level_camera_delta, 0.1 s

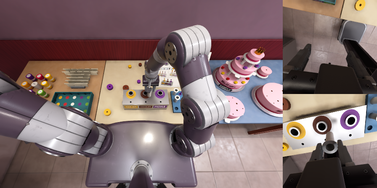R 56 647 381, 1 100 -1, 100 -1 0, 39. L -414 565 134, 0 100 0, 100 0 1, 94. Base. Head 0 62. Camera 882, 0 88 47, 100 0 0

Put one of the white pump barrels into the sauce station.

R443500514500500501497 L500500500 B500500500
